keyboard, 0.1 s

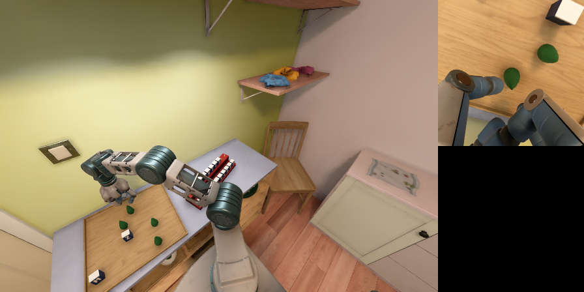R -468 665 397, 0 100 0, -98 0 -20, 31, tips 0 -26 157, -23 0 98, 0 24 157, -21 0 125. Base. Camera 1573, 0 62 78, 100 0 0

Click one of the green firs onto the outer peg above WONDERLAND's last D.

> z12 thumb 0 -9 3 index 9 0 19 middle 0 11 4 ring -8 0 11
